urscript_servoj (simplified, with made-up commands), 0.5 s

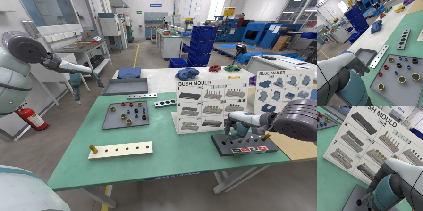R joints 107 60 -82 127 61 -62 41, 640 -139 949, 0 0 -100, 86 51 0, 0, tips 21 43 153, 25 70 155, 9 55 79. L joints 6 65 54 124 76 -91 13, 497 568 1081, 0 0 -100, -100 0 0, 119, tips 21 14 152, 30 -130 154, 6 -130 154. Torso joints 412. Base. Head 26 39. Camera 221 37 1374, 70 33 -64, 43 -90 0
right: servoj([1.8668, 1.0448, -1.4234, 2.2145, 1.0615, -1.0876, 0.7150])
right: rq_move(255)
right: set_thumb([0.021, 0.043, 0.153])
right: set_index([0.025, 0.070, 0.155])
right: set_middle([0.009, 0.055, 0.079])
left: servoj([0.1123, 1.1354, 0.9481, 2.1720, 1.3187, -1.5797, 0.2332])
left: rq_move(0)
left: set_thumb([0.021, 0.014, 0.152])
left: set_index([0.030, -0.130, 0.154])
left: set_middle([0.006, -0.130, 0.154])
set_torso([0.412])
set_base([0.000, 0.000, 0.0000])
set_head([0.4470, 0.6893])

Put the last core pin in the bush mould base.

right: servoj([1.8512, 1.0906, -1.4272, 2.1600, 1.0870, -1.0322, 0.6358])
right: set_thumb([0.023, 0.054, 0.150])
right: set_index([0.027, 0.058, 0.151])
left: servoj([0.1117, 1.1357, 0.9479, 2.1723, 1.3178, -1.5802, 0.2332])
set_base([0.000, 0.000, 0.0001])
